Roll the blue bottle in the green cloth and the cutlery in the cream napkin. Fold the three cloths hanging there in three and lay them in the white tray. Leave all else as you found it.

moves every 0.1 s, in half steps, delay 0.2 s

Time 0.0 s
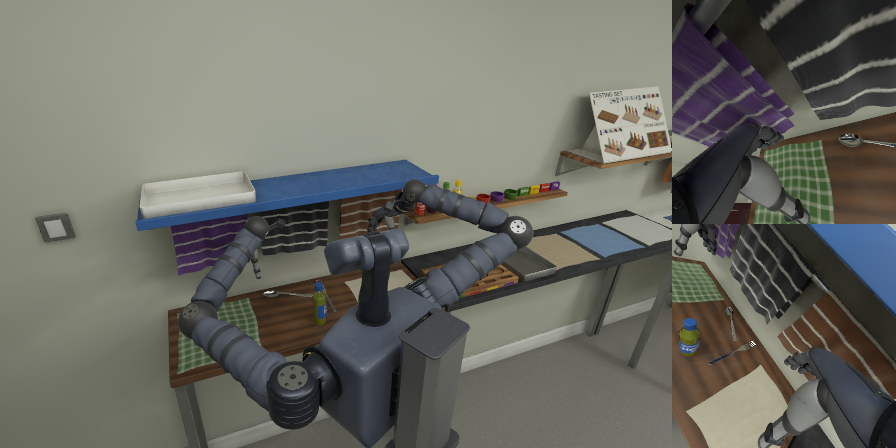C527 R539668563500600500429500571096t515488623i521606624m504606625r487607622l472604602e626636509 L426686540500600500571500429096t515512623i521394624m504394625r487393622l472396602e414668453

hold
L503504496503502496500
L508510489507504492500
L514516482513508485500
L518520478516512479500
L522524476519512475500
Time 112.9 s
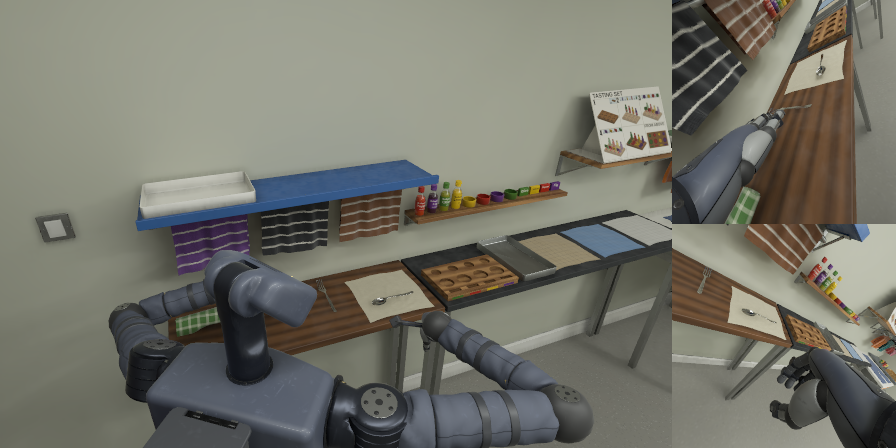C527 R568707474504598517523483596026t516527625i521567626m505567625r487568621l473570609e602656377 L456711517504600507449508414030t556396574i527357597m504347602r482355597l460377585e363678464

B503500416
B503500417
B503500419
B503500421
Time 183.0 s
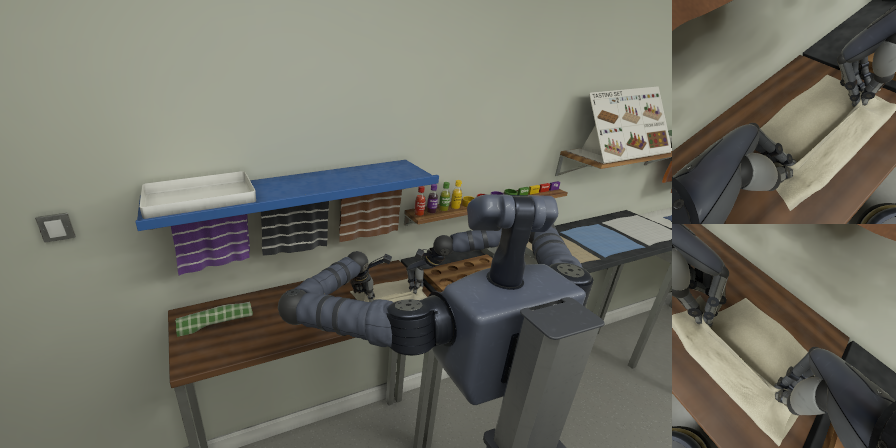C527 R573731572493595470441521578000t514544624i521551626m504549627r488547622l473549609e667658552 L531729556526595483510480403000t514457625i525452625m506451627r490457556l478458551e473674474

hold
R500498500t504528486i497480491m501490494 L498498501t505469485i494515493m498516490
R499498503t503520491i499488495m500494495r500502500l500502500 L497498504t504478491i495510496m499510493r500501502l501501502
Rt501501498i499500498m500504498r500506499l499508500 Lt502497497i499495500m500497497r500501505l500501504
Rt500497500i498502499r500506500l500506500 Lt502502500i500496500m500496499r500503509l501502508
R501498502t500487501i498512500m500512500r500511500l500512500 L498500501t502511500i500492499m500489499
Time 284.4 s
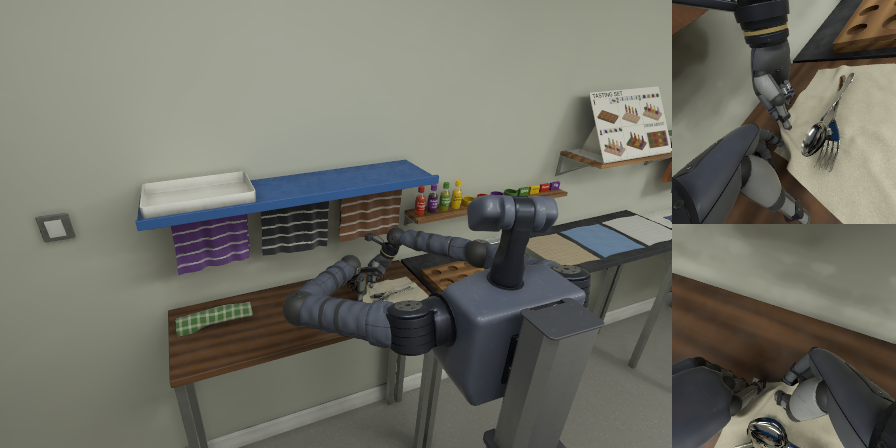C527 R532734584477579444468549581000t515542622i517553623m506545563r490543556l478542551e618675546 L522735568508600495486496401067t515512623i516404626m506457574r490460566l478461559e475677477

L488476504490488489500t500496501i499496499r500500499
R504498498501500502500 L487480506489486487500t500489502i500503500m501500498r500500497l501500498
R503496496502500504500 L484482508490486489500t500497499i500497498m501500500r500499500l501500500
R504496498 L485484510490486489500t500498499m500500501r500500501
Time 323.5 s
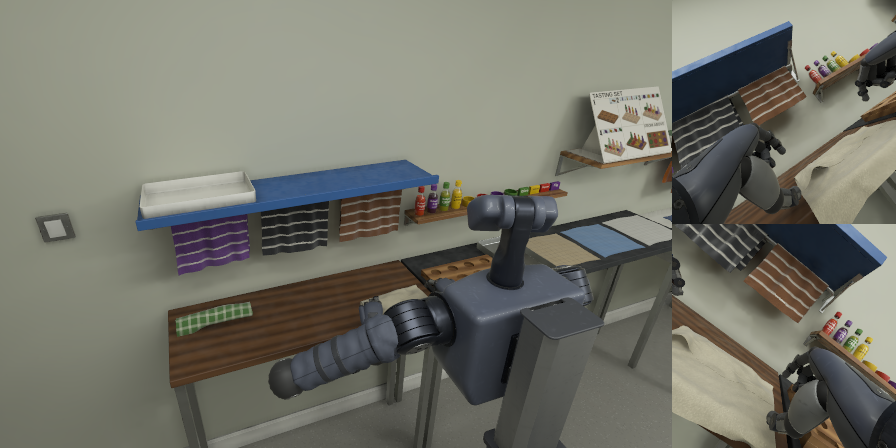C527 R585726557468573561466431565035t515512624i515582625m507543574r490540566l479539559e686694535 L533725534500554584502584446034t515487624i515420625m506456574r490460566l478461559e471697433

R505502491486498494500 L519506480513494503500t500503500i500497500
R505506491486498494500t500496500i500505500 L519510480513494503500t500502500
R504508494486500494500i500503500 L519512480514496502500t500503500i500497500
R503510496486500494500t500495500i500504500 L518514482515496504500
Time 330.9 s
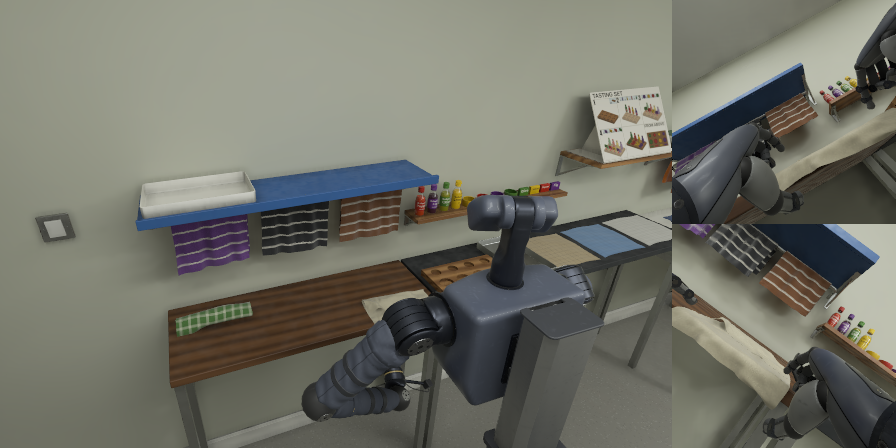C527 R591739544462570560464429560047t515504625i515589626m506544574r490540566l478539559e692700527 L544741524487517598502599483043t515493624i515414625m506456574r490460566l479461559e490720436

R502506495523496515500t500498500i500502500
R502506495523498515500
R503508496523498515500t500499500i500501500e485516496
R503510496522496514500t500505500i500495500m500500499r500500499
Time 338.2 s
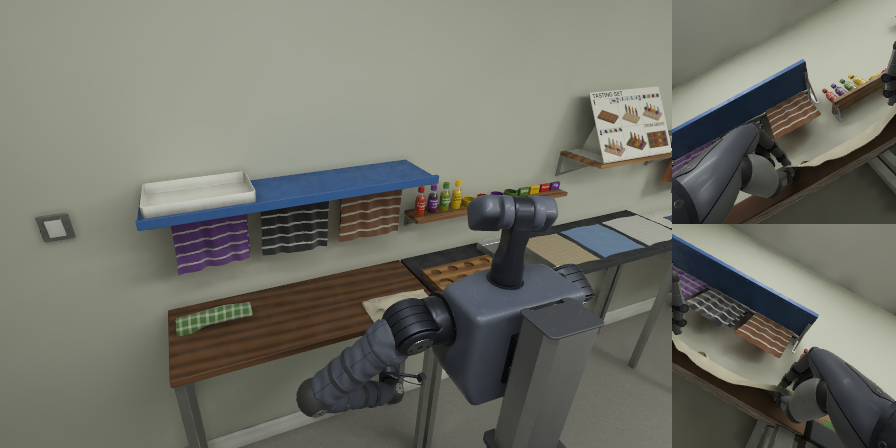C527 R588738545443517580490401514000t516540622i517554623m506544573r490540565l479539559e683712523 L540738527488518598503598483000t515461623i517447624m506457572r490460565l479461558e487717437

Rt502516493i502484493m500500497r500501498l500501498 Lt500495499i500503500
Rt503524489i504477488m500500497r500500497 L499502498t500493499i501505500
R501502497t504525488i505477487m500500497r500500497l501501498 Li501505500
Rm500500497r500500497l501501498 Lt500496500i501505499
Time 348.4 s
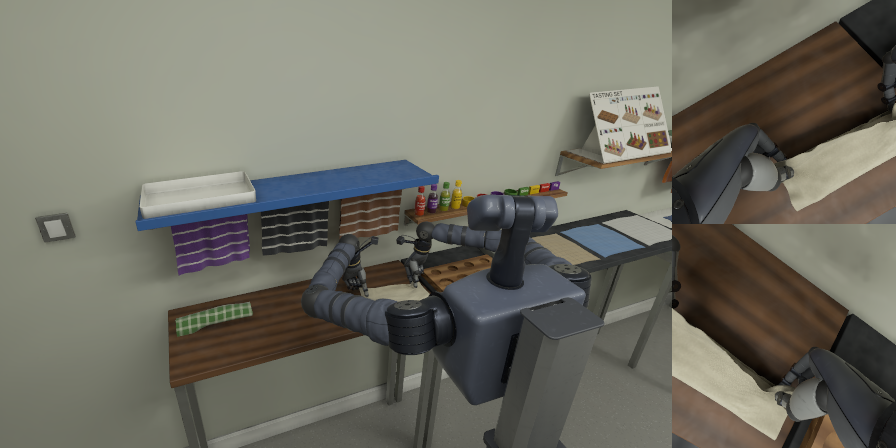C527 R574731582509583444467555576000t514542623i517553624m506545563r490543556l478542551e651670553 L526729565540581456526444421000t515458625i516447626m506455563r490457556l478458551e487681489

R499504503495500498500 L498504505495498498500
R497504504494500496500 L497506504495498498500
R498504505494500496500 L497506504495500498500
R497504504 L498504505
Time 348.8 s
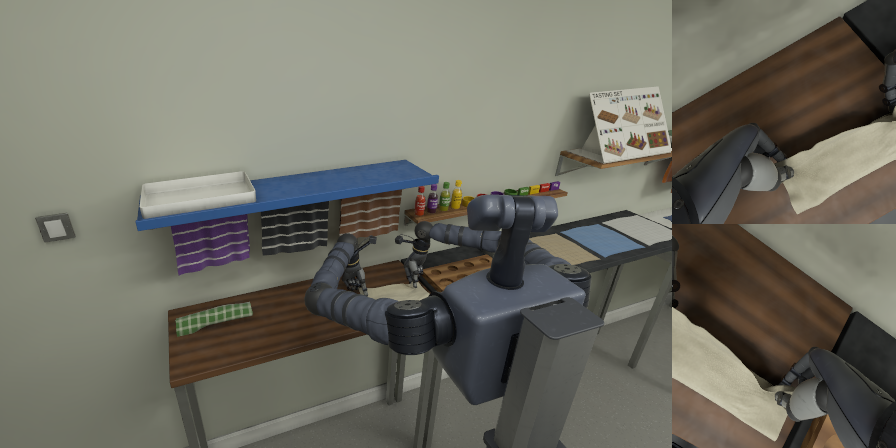C527 R574732582510580440468559574000t514542623i517553624m506545563r490543556l478542551e648671553 L526730566542578453526441424000t515458625i516447626m506455563r490457556l478458551e489681492

R499502503
R500500500500500500500
hold
hold
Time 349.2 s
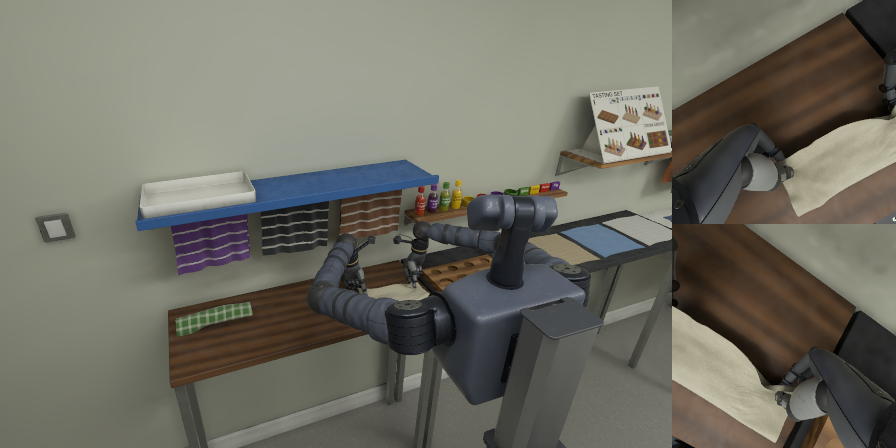C527 R574733583511578439469561573000t514542623i517553624m506545563r490543556l478542551e645672553 L525731567542577452525439425000t515458625i516447626m506455563r490457556l478458551e491681493

hold
R502498499 L501498497497500499500i507532483
R503496496498500501500t503518492i503483492m500500502r500499502l500499501 L502496495t503476489i505525488m500500502r500501502l500501501
R503496496t502503499i501497499m500499507r500497506l501497503 L502496495t501495497i501506497m500501507r500502506l501503503
R502496495t500492501i498507501m500499506r500498508l501498507 L502500495500502500500t500502499i500499499m500501507r500501506l501503508
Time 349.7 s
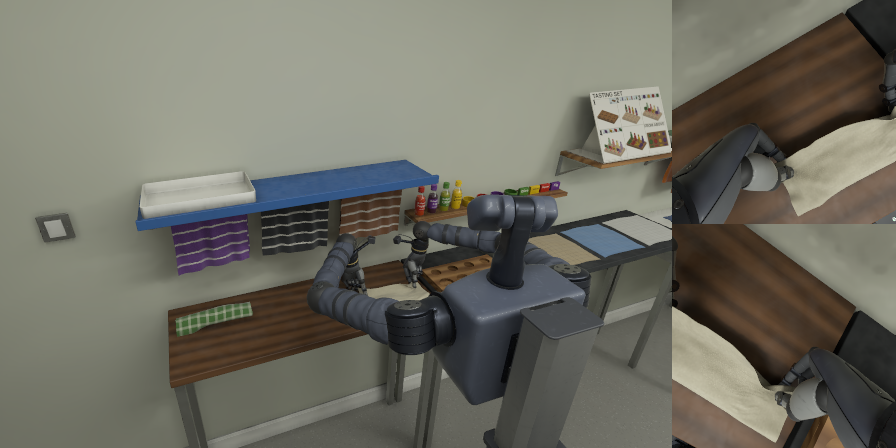C527 R574733583511578439469561573000t514542623i517553624m506545563r490543556l478542551e645671553 L525731566542576451525438425000t515458625i516447626m506455563r490457556l478458551e491681493

Rt501488502i497511502m500499508r500499507 L500502496t500512500i498487500m500500506r500502508
Rt501489502i497510502l500500504 L498502496t500506500i499494500m500500505l500500505
R501498502504500500500t500491501i498509501r500500502e504490503 L496502500503500501500t500512500i499488500
R498498505508500503500t500496500i500503500m500500502l500500501 L492502502508500503500t500504500i500497500m500500502
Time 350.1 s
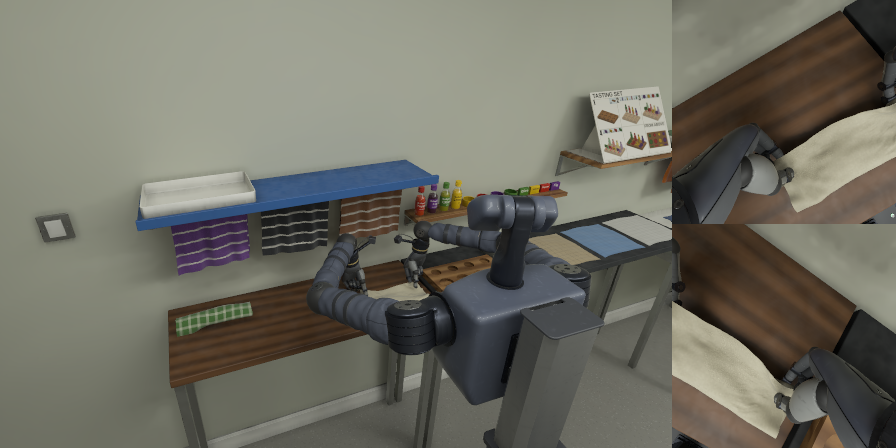C527 R574732582511578438469562572000t515536624i516558625m506544570r490541563l479539557e646671553 L526731565542576451525438425000t515461624i516445625m506456570r490459562l479461557e490681493

R498498510512500505500t500495500i500505500r500499501 L489500505513500505500t500508500i499493500m500500501e484496486
R496498511514500506500t500498500i500502500 L487498509516500505500t500503500i499497500
R495494513518500509500t500496500i500505500 L486494512519500506500t500506500i499494500
R494490514521500510500i500503500 L486490512521500507500t500503500i500497500
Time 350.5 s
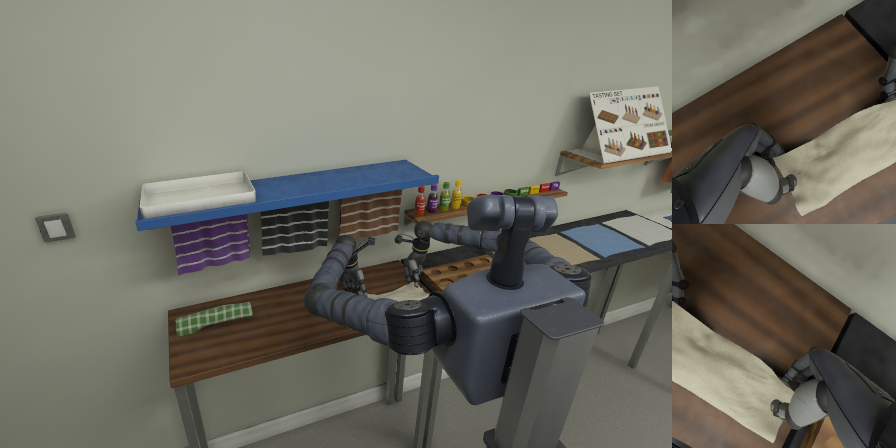C527 R574732583509581442467557575012t515528624i515565626m506544574r490541565l478539559e648670553 L524731566540580455526443422010t515471624i515435626m506456574r490460566l478461559e488681491

R494484514523500511500t500495500i500505500 L487482509524500508500t500505500i500495500
R493478512525500510500t500497500i500503500 L490476507526500507500
R495472507525500510500t500496500i500504500 L493474504527498509500t500505500i500495500
R498468501525500510500 L495474498525498510500i500497500
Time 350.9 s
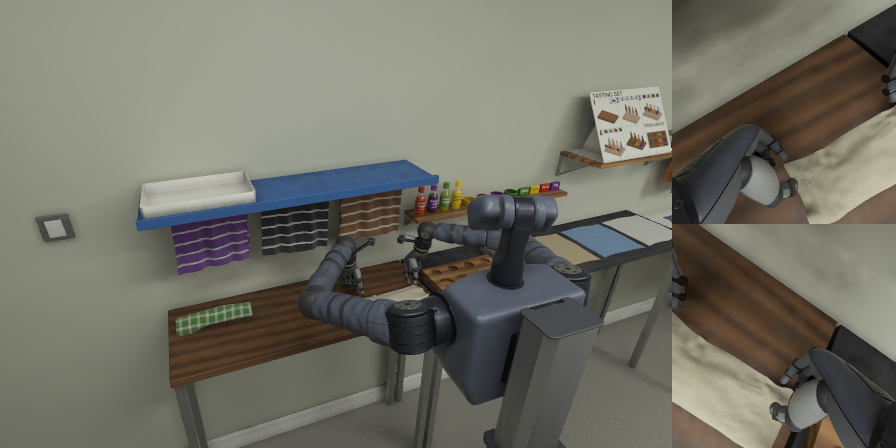C527 R573730587504589455464543583018t515524624i515570626m506544575r490540566l478539559e653669553 L521729569536588468528457414018t515476624i515430625m506456574r490460566l478461559e484680487

R501472497521500510500 L500478496519500506500
R500480496512500507500 L503482496513502505500
R499490498506500504500 L502492499508500503500
L500498500
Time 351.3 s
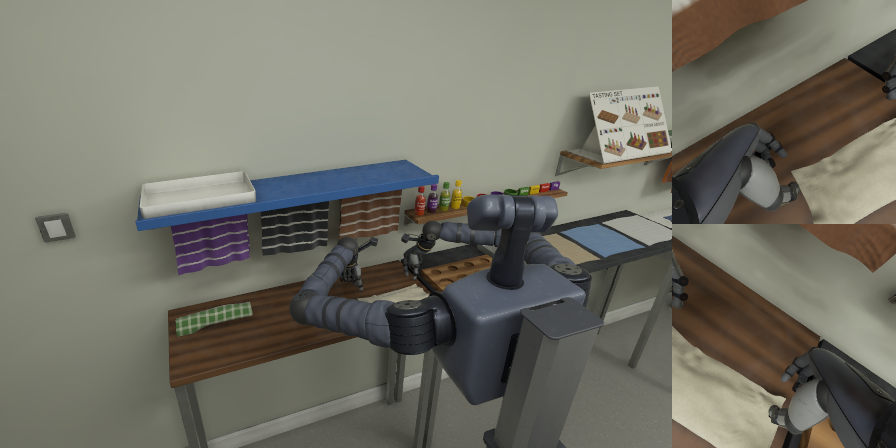C527 R572724588497596472461524589024t515520624i515574626m506544575r490540566l478539559e659667553 L519724570530594485531475408025t514481624i515426626m506456574r490460566l478461559e479680481

hold
hold
R505498493 L504500494t501500500
R509498487503500501500i499499500 L506500486503500501500t501498500i500502500
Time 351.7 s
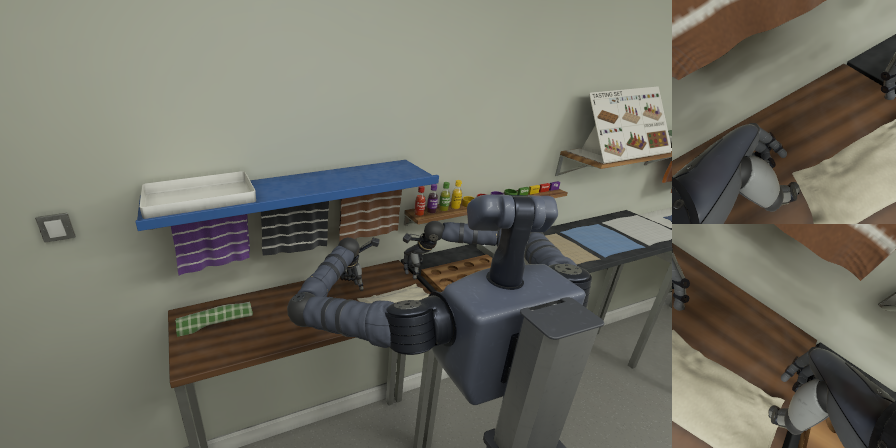C527 R571723588495597475461521590024t515520624i515574626m506544575r490540566l478539559e661666553 L519723570529595488531479407025t514481624i515426626m506456574r490460566l478461559e478680479

R513500480505500502500 L509500478505502502500t500499500i500501500
R516500474508500503500t500501500i500498500e527496496 L512498474508502503500t500499500i500501500
R517500471508498503500e533492495 L515500472508500503500t500495499i500505499m500500499r500500499
R518500473506498504500i500497500 L515500472508500503500t500501500i500501500m500500501r500500501e486500476
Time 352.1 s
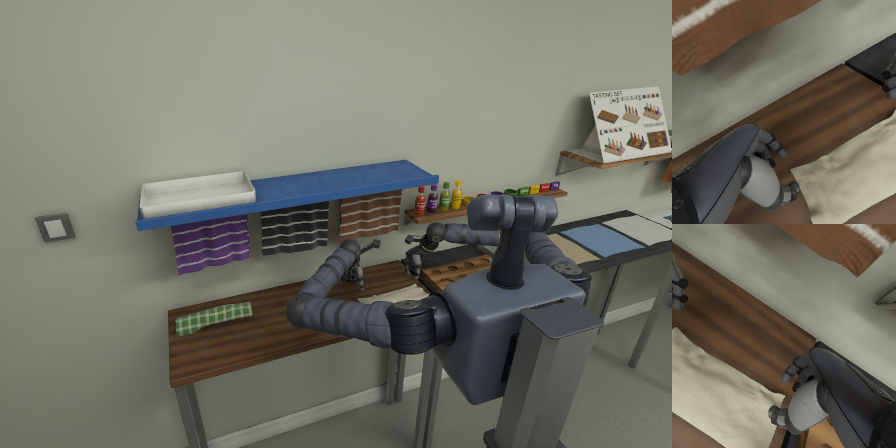C527 R573723586495597477461519590024t515520624i515574626m506543575r490540566l478539559e664667552 L521723567528595490531481407023t515480624i515427626m506456574r490460566l478461559e477681477

R518502473506500504500t500501500i500499500 L514500473508502503500t500496499i500505499m500500499r499500500
R518502473506500504500i500498500 L514498473510502502500t500500501i500500501m500500501r500500501
R518504473508498503500t500502500i500499500 L515502472510502502500t500495500i500505499m500500499r500500499
R518504473508498503500 L515502472510502502500t501488498i502512497m500500497r500500497l501500498
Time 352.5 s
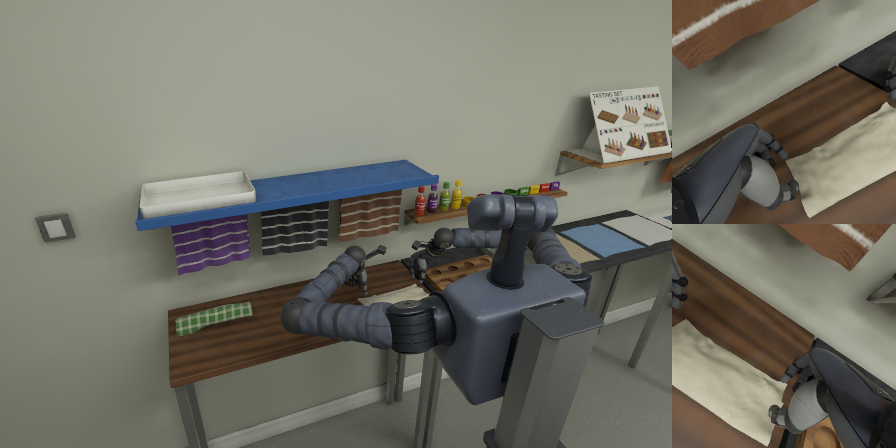C527 R576723581493598482460514591022t515521624i515572626m506543574r490540566l478539559e670666551 L523723562527596496531487406021t515478624i515429625m506456574r490460566l478461559e474681472

R516506474508500503500 L515506472509500505500t500501500i500499500m500500501r500500501l501500500
R515510477508500503500 L516510474510500506500r500500501l500500501
R514516478508500503500 L514516478512500505500m500500502
R513522480508500503500 L513522480511500504500
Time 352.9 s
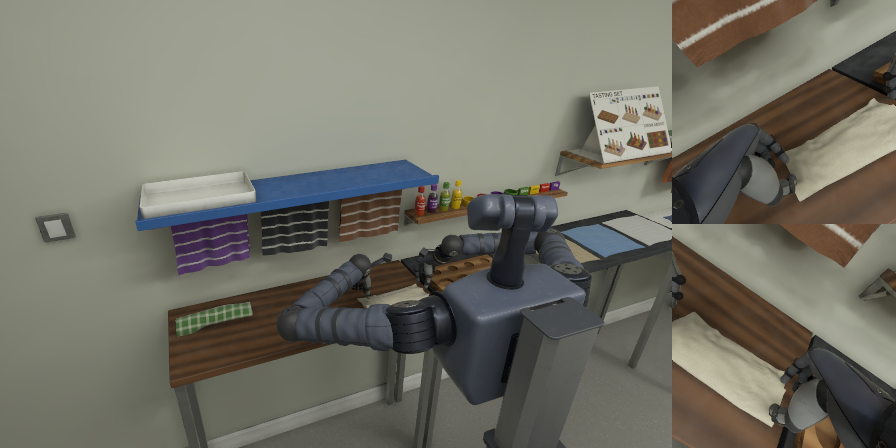C527 R580724575490599489459506591020t515522624i515571626m506543574r490540566l478539559e676667549 L527723556524597503530496405008t516470623i516437624m506457572r490460564l479461558e472683467

R508526485507500501500 L511524486509500505500
R506528490507500501500 L509526491506500504500
R504528494 L507530496504500503500
R501528497 L506530499
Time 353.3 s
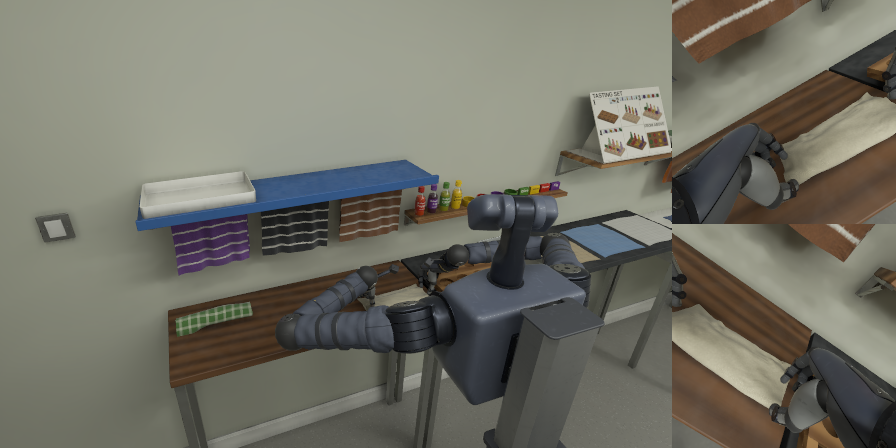C527 R583729571489599495459500591020t515522624i515571626m506543574r490540566l478539559e679670547 L529728552520597511530505405019t515477624i515430625m506457574r490460566l478461560e472686463

R499522498 L504524498
R499516498 L500514500
L500506500
hold
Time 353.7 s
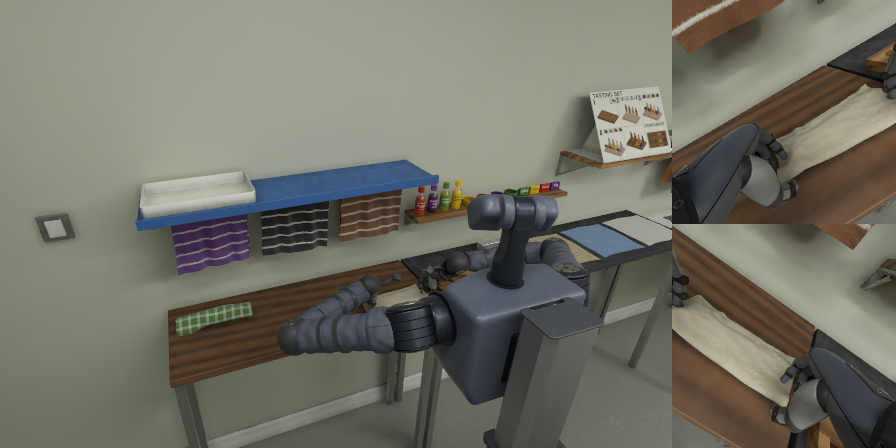C527 R583734570488599497459498591020t515522624i515571626m506543574r490540566l478539559e680674546 L530734551519597513530507405019t515477624i515430625m506457574r490460566l478461560e473690462

hold
L500500500
Rt500503500i500497500 Lt500499500
R499500503t500505499i500493499m500500499 Lt500493499i500506499m500500499r500500499l501500499
R500500504t500503500i500496500m499500500 L501500502t500497500i500503500m499500500r500499500l501500500
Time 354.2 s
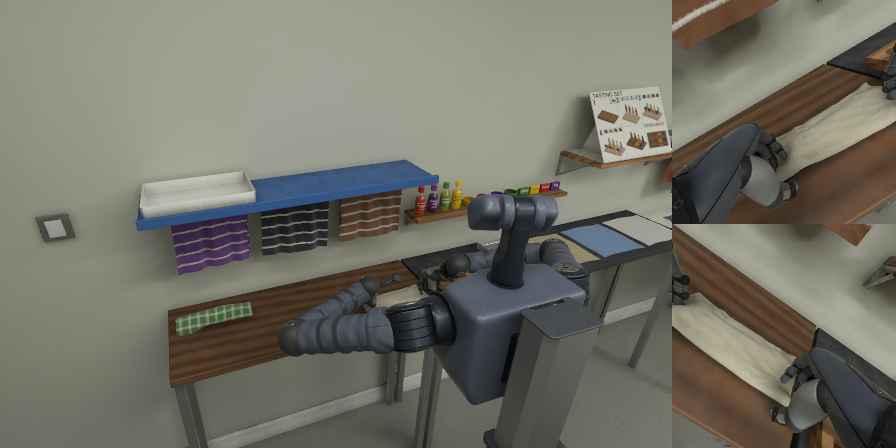C527 R583735570488599497459498591020t515523624i515571626m506543574r490540566l478539559e679674546 L530734551519597513530507405019t515477624i515430625m506457574r490460566l478461560e473690462

R499500503t500505499i500494499 L499500503t500495499i500505499m499500500r500499500
R499500503t501513497i502486496m500500498r500501498l501500498 L499500503t501486496i502514496m500500498r500500498l500500498
Rt502524492i504476491m501500497r500500497 L499498503t503475492i504525491m501500497r500500497
R498498501t503527490i505474489l501500497 Lt503474491i504525490m501500497l501500497
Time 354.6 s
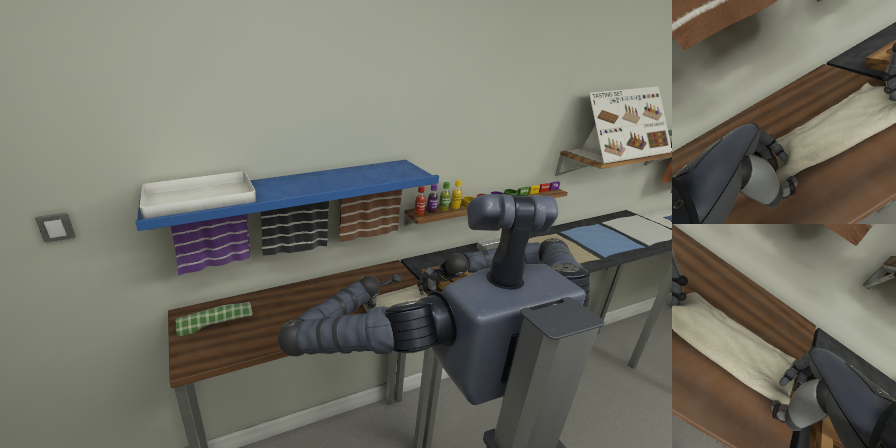C527 R583735570488599497459498591011t515528624i515564625m506543574r490540566l478539559e679674546 L530735552519597513530507405012t515472623i516434625m506457574r490459566l479461559e473690462

R497498504i503483492m500500497r500500497 L501498502t502482493m500500497r500500497l501499497
Rt502520492i503482492m500500497r500500497l501500498 Li502517492m500500497r500500497
R499500503t503521491i504481491m500500497l500500498 L499498503t502481492i503519492m500500497l500500498
R499500503t503522490i504480490m500500497r500500497l500500498 Lt502481492i503520491m500500497r500500497l500500498
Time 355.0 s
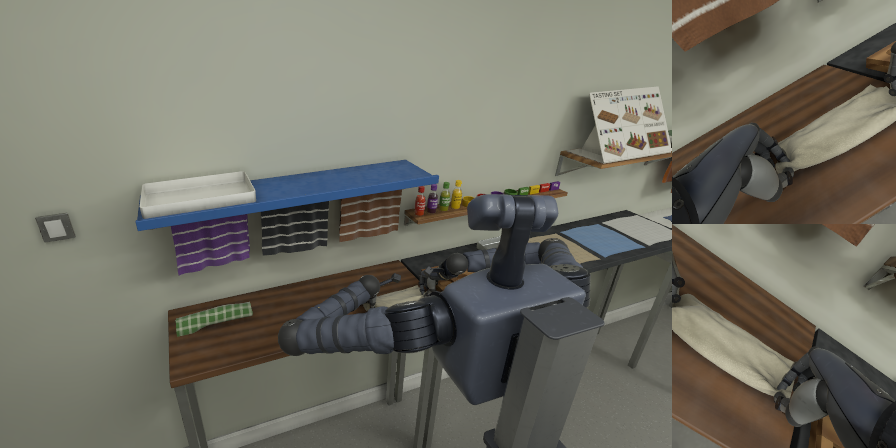C527 R583735571488599497459498591000t516539622i517553622m507543570r490540562l479539556e679674547 L531734552519597513530507405000t516460621i517445622m506457570r490460562l479460556e473690462

Rt502523490i503478489m500500497l500500498 Lt503479491i504521490m500500497l500500498
R498500501m500500497r500501497l500501498 L499500503t503478490i504522489m500500497r500499497l500499498
R497500504499498498500m500500497l500501498 Lm500500497l500499498
Rt503524489i504477488r500501498 L499498503m500499498
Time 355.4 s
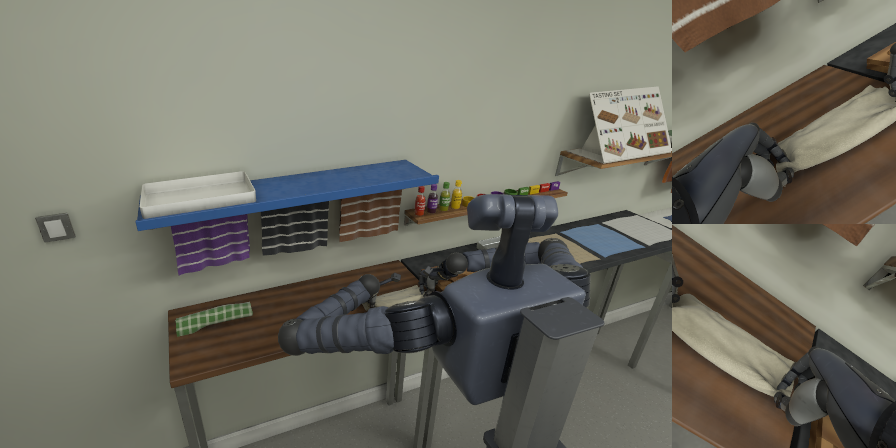C527 R582735571488599497459498591000t516539622i517553623m507544566r490540559l479540553e679674547 L530734552519597513530507405000t516460622i517445623m507456566r490460559l479460553e473690463

R500500500500500500500t503525489m500501498r500501499l500501499 Lt502477490m500499498r499499499l500499499
Rr500501499l500501499 Li503523489m500499499r499499499l500499499
R500500500m500501499r500501499l500501499
Ri505476488r500501499 Li504524488r500499499
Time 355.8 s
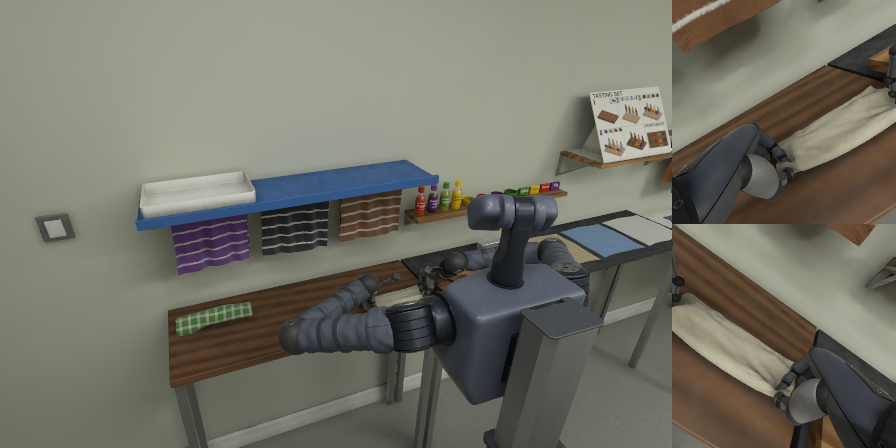C527 R582735572489599496458499591000t515539622i517553623m507544564r490541557l478541552e678674547 L530734553519597513530507405000t516460622i518445623m507456563r490458557l478459551e473690463

Rr500501499 Lt503476489i504524488
Rt504526488r499501499
Ri505476487 Lt503475489
Ri505475487 Lt503475488i505525487
Rt504527488r500501500
Lt503474488
R500498500t504528487
R501496502i505474486 L500496500
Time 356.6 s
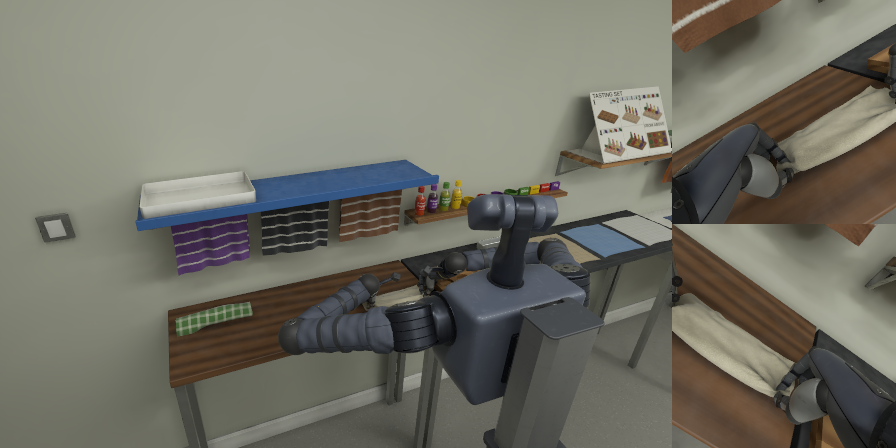C527 R582735572489599496459499591000t515538623i517552624m507545563r490543556l478542551e678674547 L530734553519597513530507405000t515460623i517446624m507455563r490457556l478458551e473690463

R499492503 L499494503i505526487e496490504
R498488505498500501500t504529487e497488504 L498490505499500498500
R496484506 L496486506
R497482508 L496484506497500499500t503473487i505527486
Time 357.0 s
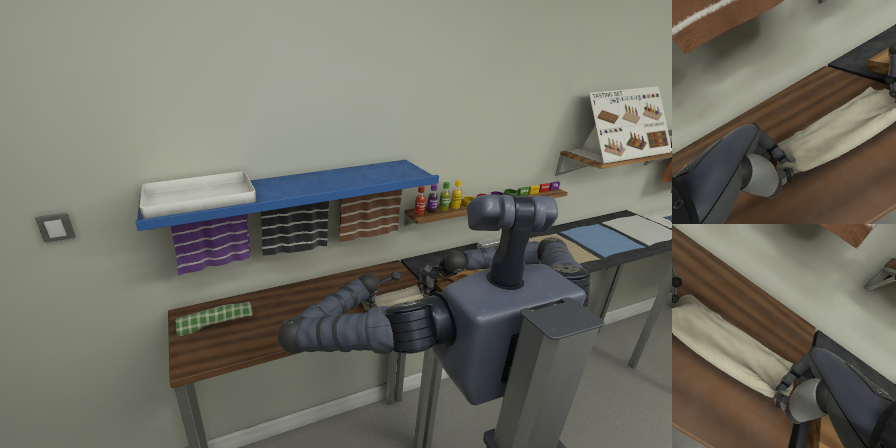C527 R582734572489599496459499591000t515538623i517552624m507545563r490543556l478542551e678674547 L530733553519597513530507405000t515460623i517446624m507455563r490457556l478458551e473689463

R496484506 L496484506
R497482508499500498500i505473485 L498482505497500499500
R499482507t504529486 L497484504
R498482505 L497484504
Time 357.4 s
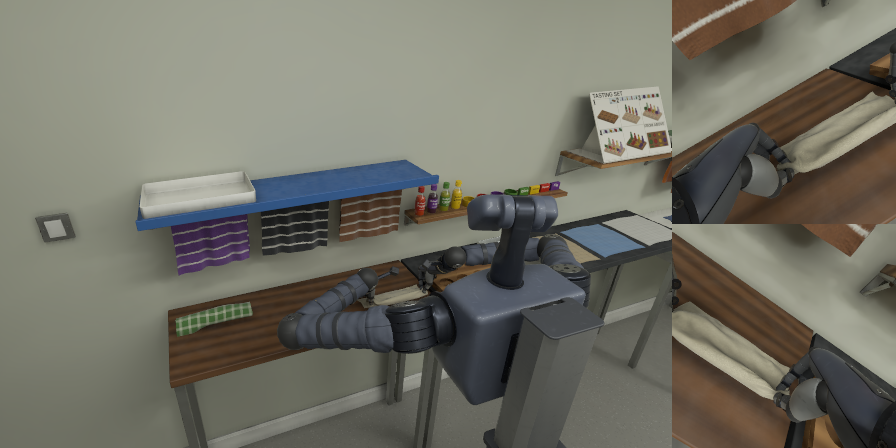C527 R581730574488599495458499591000t515538624i517552624m507545563r490543556l478542551e678671548 L529730555520597511530505405000t516460623i517446624m507455563r490457556l478458551e473687465

R498482505 L497482504497500499500
R498482505 L498482505
R500482504 L498484505
R499482503 L497482504497500499500
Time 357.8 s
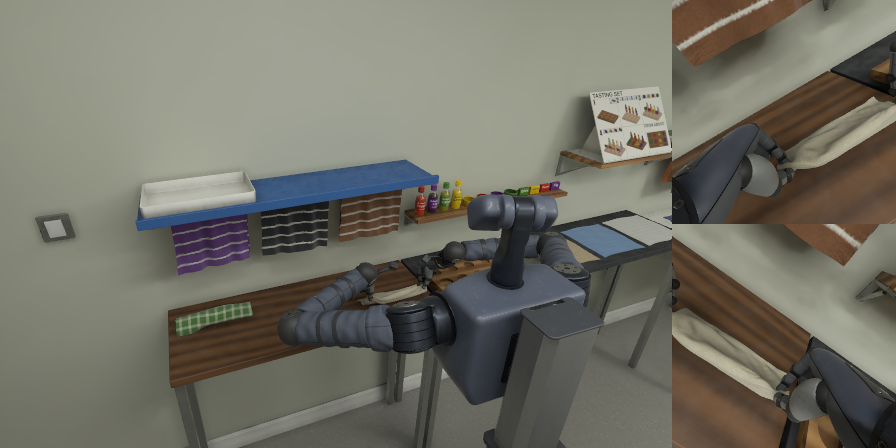C527 R581726575489599495458500591000t515538624i517552624m507545563r490543556l478542551e677669548 L529726556521597510530503405000t516460623i517446625m507455563r490457556l478458551e473685466

R499482503 L497480504
R499482503 L499482503
R500482504 L499484503497500499500
R499486503 L498486501
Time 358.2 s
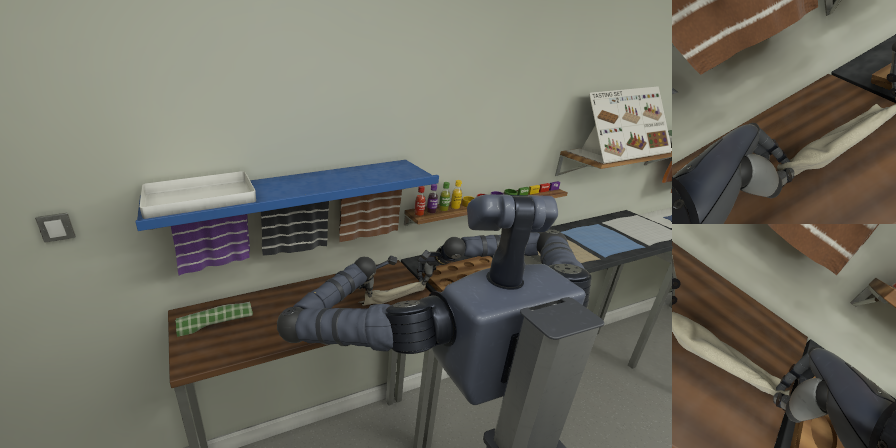C527 R581723576489599495458500591000t515538624i517552624m507545563r490543556l478542551e677668549 L528723556521597508530502405000t516460623i517446625m507455563r490457556l478458551e472683467

R501492502 L498490501
R500496500
hold
hold
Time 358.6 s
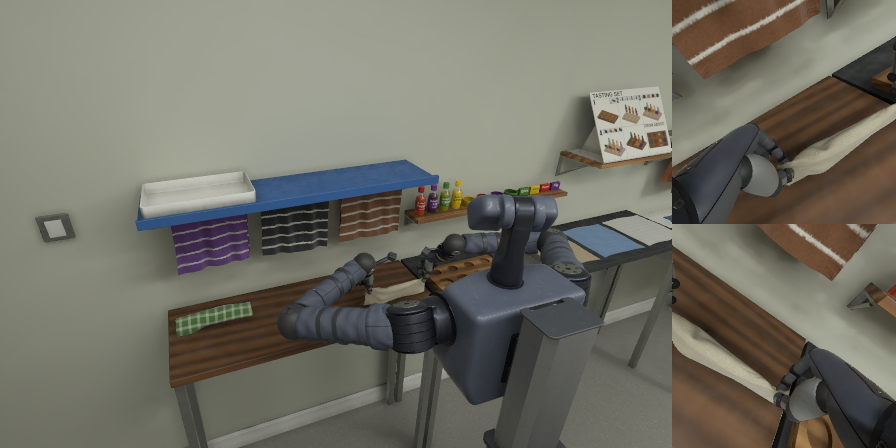C527 R581720577489599495458500591000t515538624i517552624m507545563r490543556l478542551e677666549 L528720557522597507530500405000t516460623i517446625m507455563r490457556l478458551e472682468

hold
hold
hold
R502496499 L501496497
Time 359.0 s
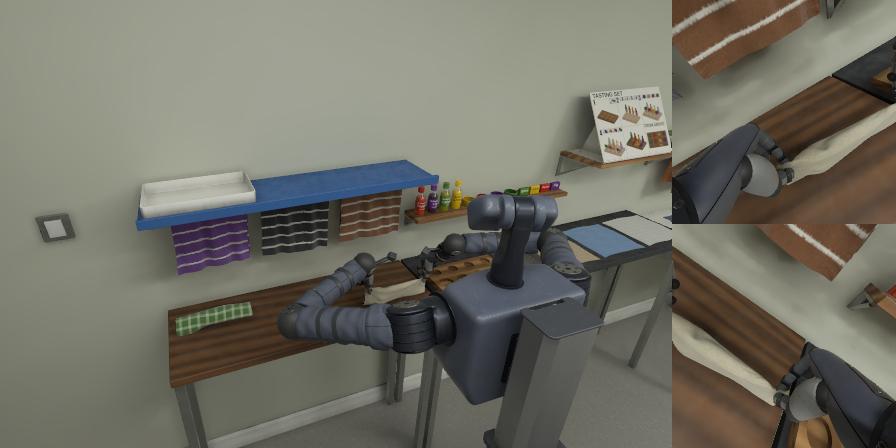C527 R581720577489599495458500591000t515538624i517552624m507545563r490543556l478542551e677666549 L528720557522597507530500405000t516460623i517446625m507455563r490457556l478458551e472682468

R501492497 L501492497
R503488496 L500488496
R502486495 L502486495
R502484495e503486501 L504486494
R504484494 L504486494
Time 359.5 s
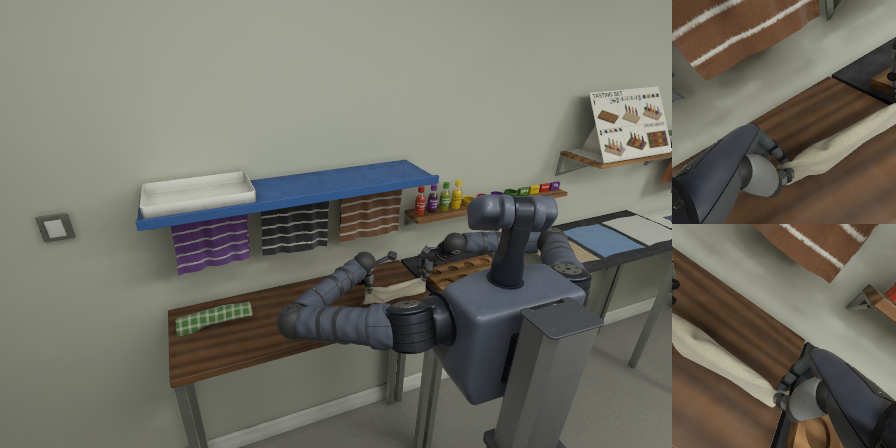C527 R581719576489599495458500591000t515538624i517552624m507545563r490543556l478542551e678666549 L528718556522597507530500405000t516460623i517446625m507455563r490457556l478458551e472682468

R504484494 L501486493
R503486492498500501500 L503486492
R503486492 L503488492
R505486493 L503490492
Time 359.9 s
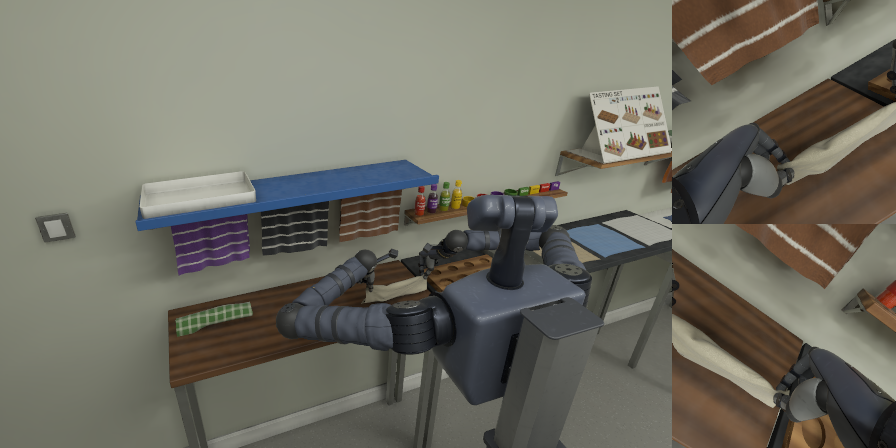C527 R581715575489599495458500591000t515538624i517552624m507545563r490543556l478542551e678663549 L529716555522597507530500405000t516460623i517446625m507455563r490457556l478458551e472681468

R504488494 L503494492
R502492495 L502496495
hold
hold
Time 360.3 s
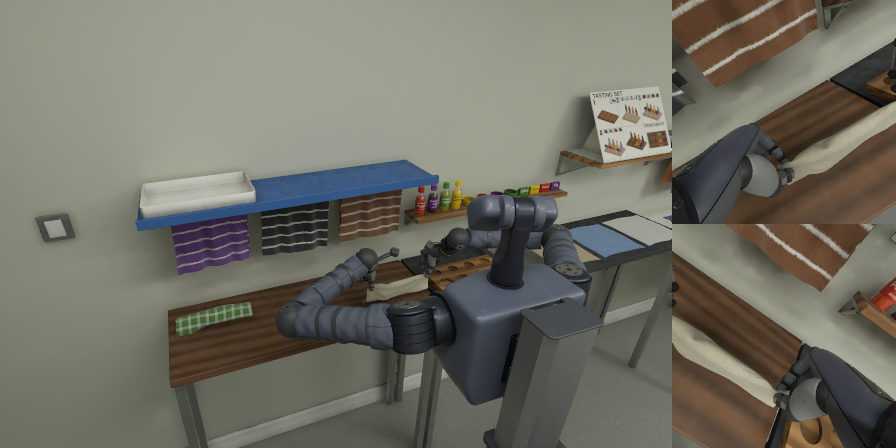C527 R582713573489599495458500591000t515538624i517552624m507545563r490543556l478542551e679662548 L530714553522597507530500405000t516460623i517446625m507455563r490457556l478458551e471680468

hold
hold
hold
hold
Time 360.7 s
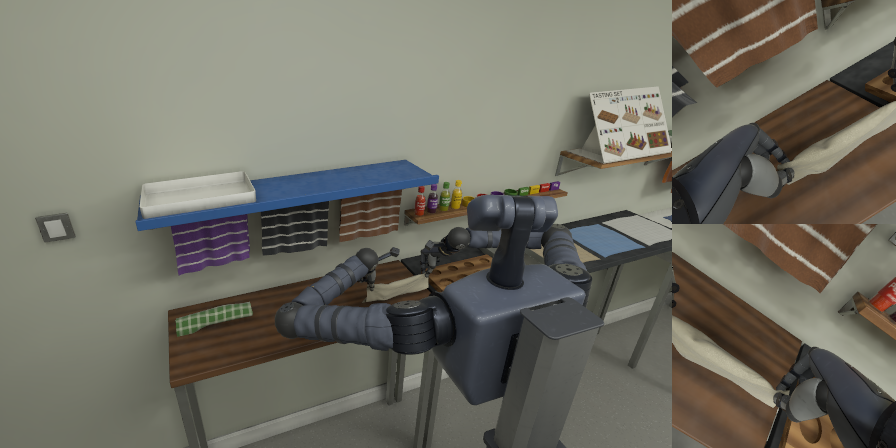C527 R582712573489599495458500591000t515538624i517552624m507545563r490543556l478542551e679662548 L530713553522597507530500405000t516460623i517446625m507455563r490457556l478458551e471680468

R497502504 L499502503
R496504506 L496506506
R496508511 L496510511
R495510513 L495510513
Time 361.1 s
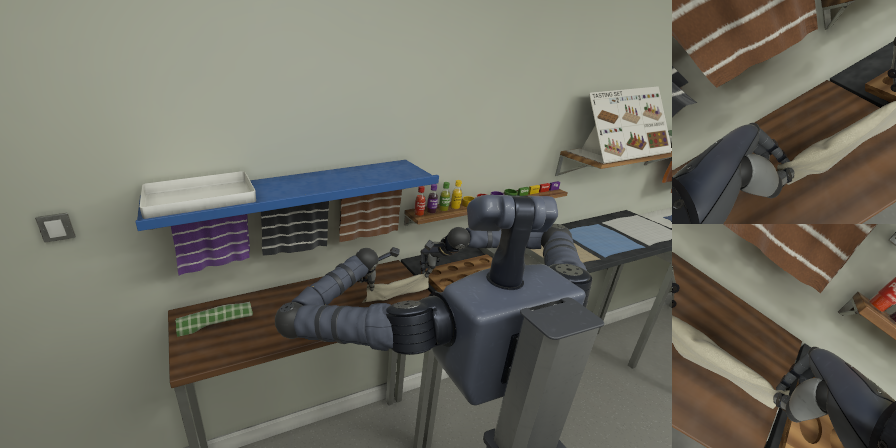C527 R582712573489599495458500591000t515538624i517552624m507545563r490543556l478542551e679662549 L529713553522597507530500405000t516460623i517446625m507455563r490457556l478458551e471680468

R494510514 L494510514
R493510517 L492508515497500499500
R493510517499500498500 L495508516
R495508516 L495508516497500499500
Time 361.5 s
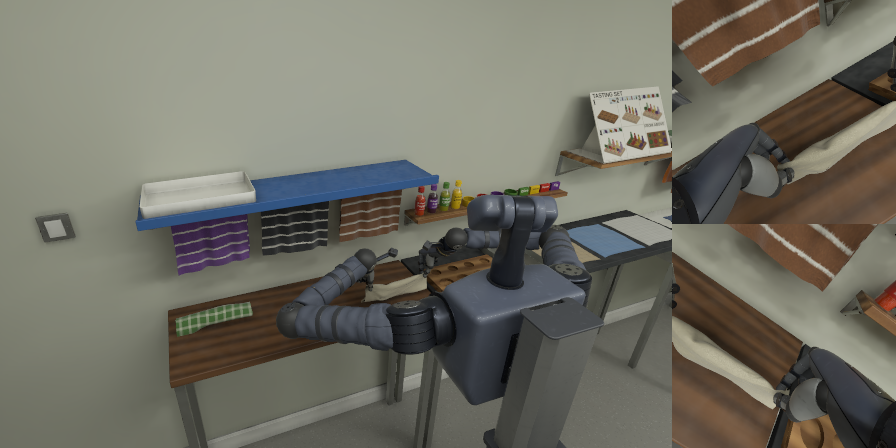C527 R581715576489599494458500591000t515538624i517552624m507545563r490543556l478542551e678663549 L528716556522597507530500405000t516460623i517446625m507455563r490457556l478458551e472681468

R494508514497500499500 L493508517e503494510
R495508516497500499500 L493506517497500499500
R493508517496500497500 L495506516
R493508517 L495508516497500499500
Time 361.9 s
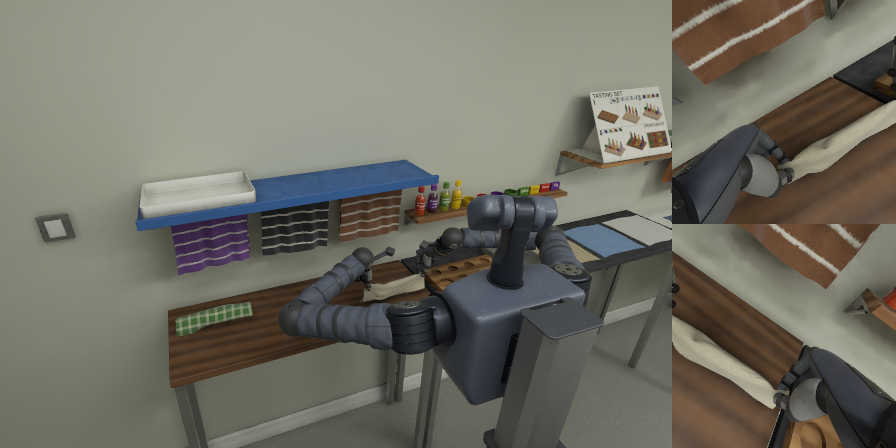C527 R579717580490599493458502591000t515538624i517552624m507545563r490543556l478542551e675664550 L527718560522597505530498405000t516460623i517446625m507455563r490457556l478458551e473681471

R495508516497500499500 L493508517
R495508516 L493506517497500499500
R493506517497500499500e488496504 L493506517
R493508517e487492504 L493506517497500499500
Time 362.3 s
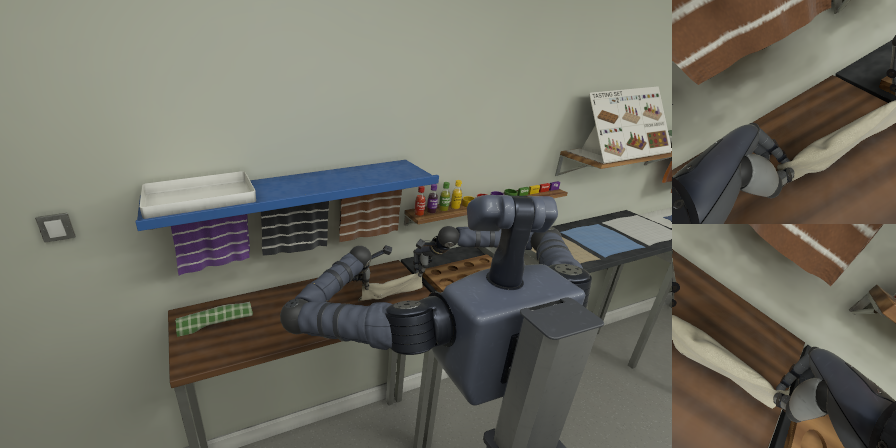C527 R578719583491599491458505591000t515538624i517552624m507545563r490543556l478542551e673665550 L526720563523597503530495405000t516460623i517446625m507455563r490457556l478458551e474681473

R495508516e490498503 L494508514
R494510514499500498500e486508503 L494508514
R494510514e486508503 L495510513
R495512513e492502502 L495510512
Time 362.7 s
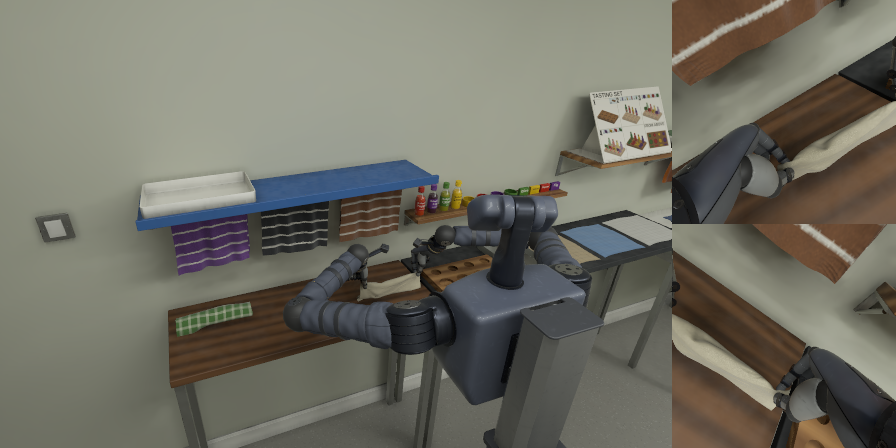C527 R576721587492599489459506591000t515538624i517552624m507545563r490543556l478542551e670664551 L524721567524597501530493405000t516460623i517446625m507455563r490457556l478458551e476681475

R496508511e492502502 L495508509
R497504508 L496504506
L499502503
hold
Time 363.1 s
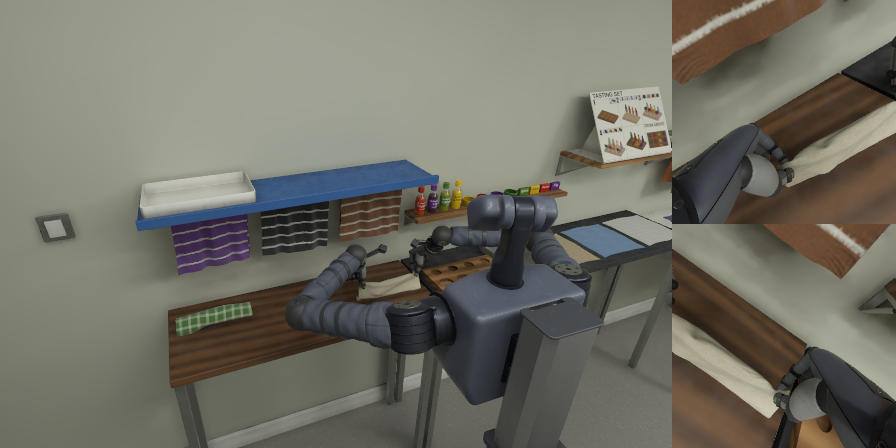C527 R575723590492599489459507591000t515538624i517552624m507545563r490543556l478542551e668666552 L523723570524597501530493405000t516460623i517446625m507455563r490457556l478458551e477681477

hold
hold
hold
R502500495504500503500 L502500495504502503500
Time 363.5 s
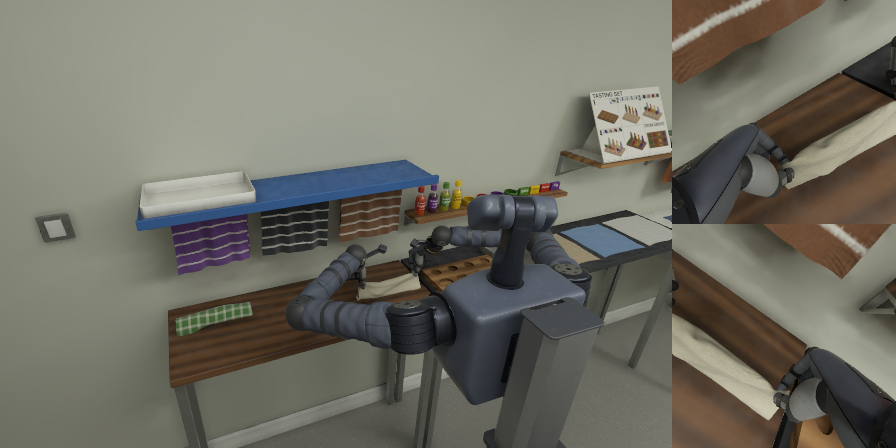C527 R575723590492599489458507591000t515538624i517552624m507545563r490543556l478542551e667666552 L523724570524597501530493405000t516460623i517446625m507455563r490457556l478458551e477682477

R503500487508500503500 L505500488506504504500
R506502481513500503500 L506500481512504505500
R509504478516500505500 L509502478515504508500
R508506476518498505500 L509504478516504510500
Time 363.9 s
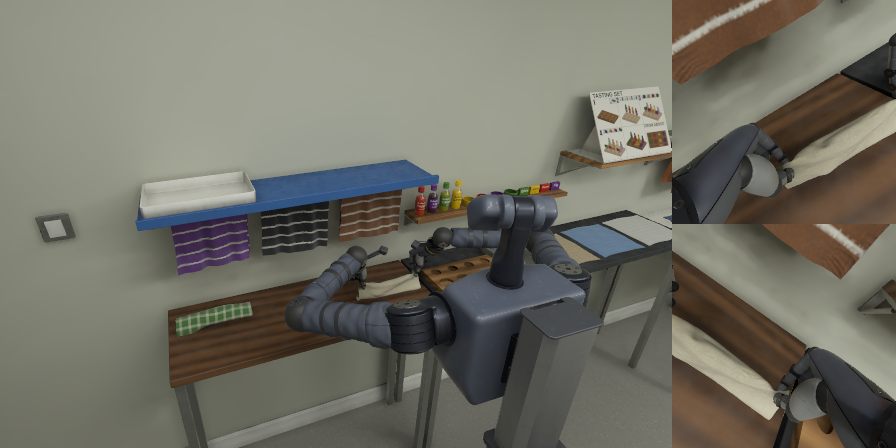C527 R575723589491599492458504591000t515538624i517552624m507545563r490543556l478542551e669666551 L523724569522597503529496404000t516460623i517446625m507455563r490457556l478458551e476682475

R508506476518498505500 L509504478516504510500
R509510478516500505500 L507508479517504507500
R507512479517500507500 L508510480518502505500
R508512480515500508500 L506512481515500504500
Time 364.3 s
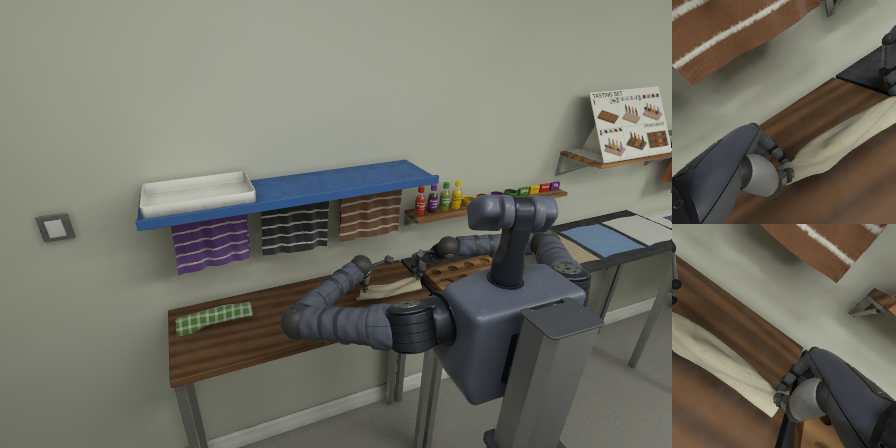C527 R577724585488599505458490590000t515538624i517552624m507545563r490543556l478542551e674669550 L525724565516598514525509404000t516460623i517446625m507455563r490457556l478458551e474684470

R508514480515500508500 L506512481515500504500
R507516483514500506500 L507512483515500504500
R507516483514500506500 L507512483515500504500
R505516484515500508500e513520489 L505514484518500505500
